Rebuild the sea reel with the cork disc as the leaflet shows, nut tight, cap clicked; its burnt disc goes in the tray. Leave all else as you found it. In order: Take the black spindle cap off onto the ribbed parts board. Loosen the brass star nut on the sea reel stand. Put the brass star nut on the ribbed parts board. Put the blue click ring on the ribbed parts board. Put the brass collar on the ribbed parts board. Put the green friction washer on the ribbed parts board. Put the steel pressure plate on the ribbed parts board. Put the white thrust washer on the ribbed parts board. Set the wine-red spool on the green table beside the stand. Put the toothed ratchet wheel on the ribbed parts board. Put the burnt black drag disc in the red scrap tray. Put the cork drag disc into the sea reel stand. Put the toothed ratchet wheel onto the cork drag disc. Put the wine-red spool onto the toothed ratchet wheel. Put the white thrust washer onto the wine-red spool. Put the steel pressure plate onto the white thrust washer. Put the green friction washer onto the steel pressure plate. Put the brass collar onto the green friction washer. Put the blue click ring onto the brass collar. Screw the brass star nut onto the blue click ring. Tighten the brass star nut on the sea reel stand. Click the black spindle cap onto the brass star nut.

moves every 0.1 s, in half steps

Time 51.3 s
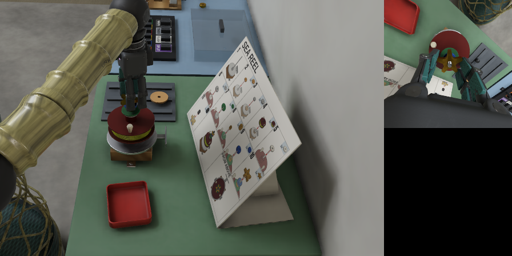C542 R470678470500600500465500594050e421639362

hold
R498498501500502500514
hold
hold
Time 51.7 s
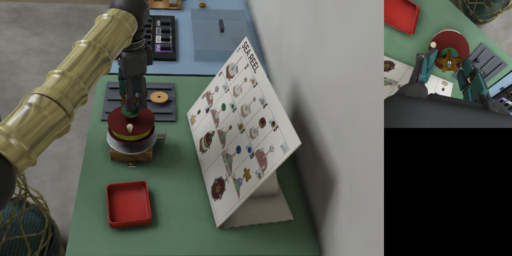C542 R470677470500600500465500594064e421638362

hold
R500500500500520500500
R501500497500560500500e487478501
R498498495500592500500
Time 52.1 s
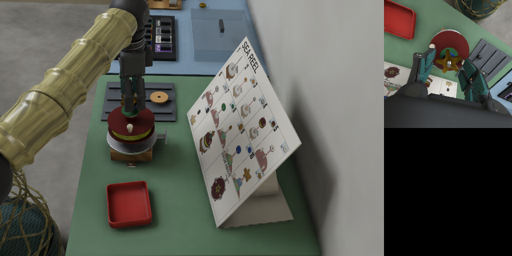C542 R470678470500600500485500599064e420636362

R498498495500604500500e476458500
R496498495500606500500
R497500497500608500500e474456505
R494498496500608500500
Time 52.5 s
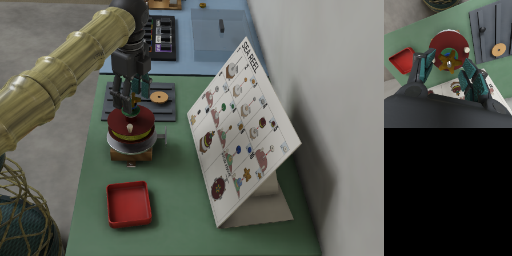C542 R469677469500600500561500579064e414626362

R493500499500608500500e469452509
R493500499500610500500
R494500501498610501500e468450516
R495498502498610501500
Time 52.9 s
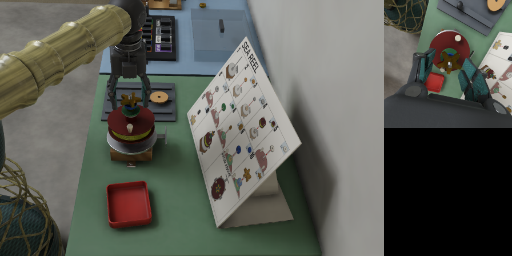C542 R468678468500600500600500507064e407615365

R495498504499608498500e467446523
R495498504499610498500
R495500504500610500500e464444533
R496498506500610500500e464446538
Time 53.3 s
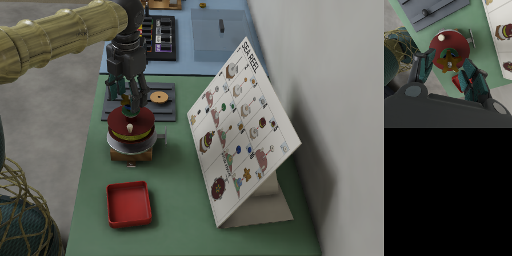C542 R467678469500600500572500431064e399603372

R499498507499608498500
R499498507499610498500e459444551
R499498507500610500500
R502500505500610500500e461448561
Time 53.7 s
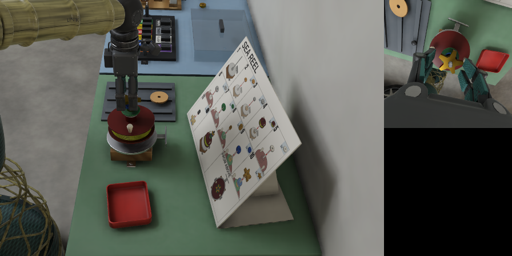C542 R467677471500600500498500400064e390590383

R503500507498610501500
R502500505498610501500e460450572
R504498505499610498500
R505500502499610498500e457458580
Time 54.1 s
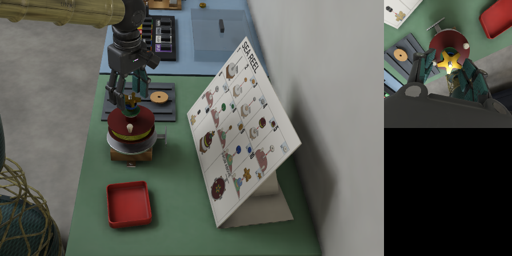C542 R468677472500600500424500435064e381579399

R505500502499610498500
R505500502500596500500e467470578
R503498501500554500500
hold
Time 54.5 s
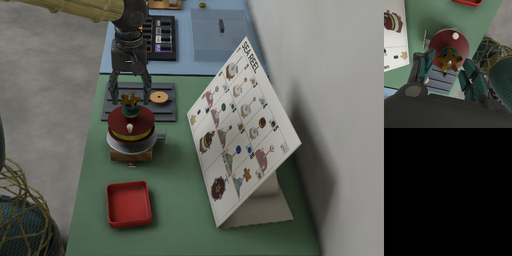C542 R469677472500600500400500495064e375573414

hold
hold
hold
R500500500500500500476
